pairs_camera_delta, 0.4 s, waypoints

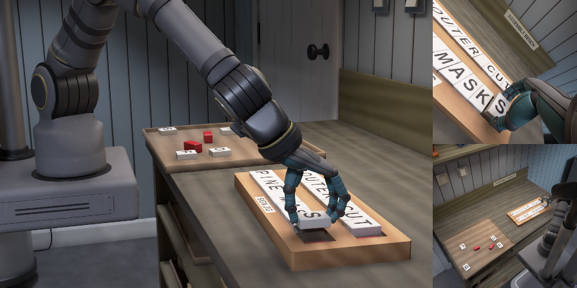R 143 105 901, 2 97 23, 99 -6 16, 42, tips 13 12 104, 18 66 105, 3 67 105. Base. Camera 369, -3 -97 -23

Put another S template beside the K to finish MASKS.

position x=+1 y=+7 z=+2 grip=-14 thumb thumb_x=+1 thumb_y=+14 thumb_z=-2 index index_x=-1 index_y=-9 index_z=-1 middle middle_x=+0 middle_y=-6 middle_z=-1 | base forward=+0 left=+0 turn_left=+0.0
